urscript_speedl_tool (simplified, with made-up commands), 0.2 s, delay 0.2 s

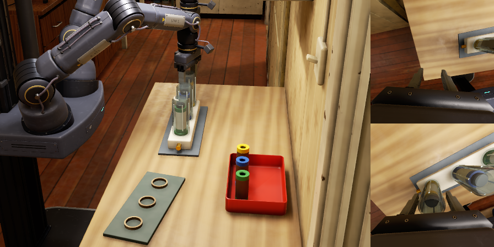R 1 709 1691, 0 100 0, -49 0 -87, 69. L 9 626 1917, 0 100 0, -39 0 -92, 46. Base. Camera 839, -1 46 89, 100 1 0

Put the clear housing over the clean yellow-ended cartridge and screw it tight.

right: speedl(in_tool([0.002, -0.001, 0.000, -0.02, -0.01, -2.01]), a=5)
right: rq_move(95)
left: speedl(in_tool([0.000, 0.000, 0.000, 0.00, 0.00, 0.00]), a=5)
left: rq_move(149)
set_base([0.000, 0.000, 0.00])
